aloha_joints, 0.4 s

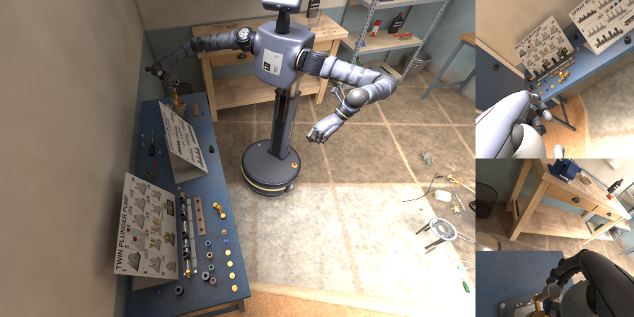R joints 64 67 -71 63 72 -115 161, 411 -602 963, 1 0 -100, -97 -22 0, 17, tips 15 31 124, 24 64 125, 6 64 125, -10 43 56, -22 42 51. L joints 110 100 -93 109 104 -71 -19, 419 461 1154, 0 0 -100, -88 48 0, 23, tips 17 -21 106, 16 -73 108, 6 -44 74, -10 -40 66, -21 -39 60. Torso joints 772. Base. Camera 1127 666 1860, -46 -44 -77, -66 75 -4
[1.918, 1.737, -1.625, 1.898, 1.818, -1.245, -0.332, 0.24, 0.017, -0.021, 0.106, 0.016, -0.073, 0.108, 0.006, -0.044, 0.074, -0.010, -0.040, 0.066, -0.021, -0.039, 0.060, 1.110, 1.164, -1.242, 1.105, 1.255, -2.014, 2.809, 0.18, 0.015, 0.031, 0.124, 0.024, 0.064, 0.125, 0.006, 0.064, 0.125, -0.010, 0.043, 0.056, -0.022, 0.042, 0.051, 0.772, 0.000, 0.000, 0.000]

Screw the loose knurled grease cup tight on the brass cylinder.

[1.918, 1.737, -1.625, 1.898, 1.818, -1.245, -0.332, 0.24, 0.017, -0.021, 0.106, 0.016, -0.073, 0.108, 0.006, -0.044, 0.074, -0.010, -0.040, 0.066, -0.021, -0.039, 0.060, 1.111, 1.163, -1.242, 1.103, 1.254, -2.015, 2.806, 0.28, 0.015, 0.026, 0.124, 0.024, 0.069, 0.125, 0.005, 0.068, 0.125, -0.010, 0.043, 0.057, -0.021, 0.041, 0.051, 0.772, 0.000, 0.000, 0.000]
